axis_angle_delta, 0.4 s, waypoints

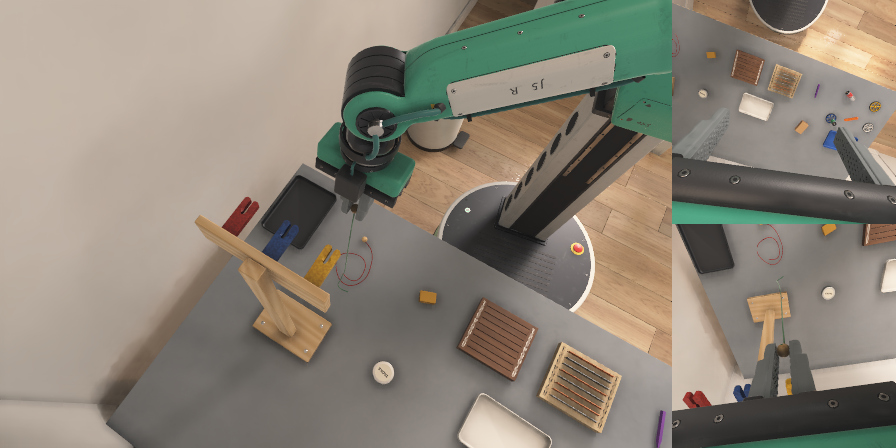R 513 -473 1266, 16 -3 -99, 16 99 0, 12. L 417 40 1463, 0 0 -100, 0 100 0, 110. Camera 770 -394 1836, -36 -15 -92, -38 93 -1

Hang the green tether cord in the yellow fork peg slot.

right position: 2.4 -0.3 3.3; rotation: 0.01 -0.83 -0.55 0.7; gripper: 0.0
left position: 0.0 0.0 0.0
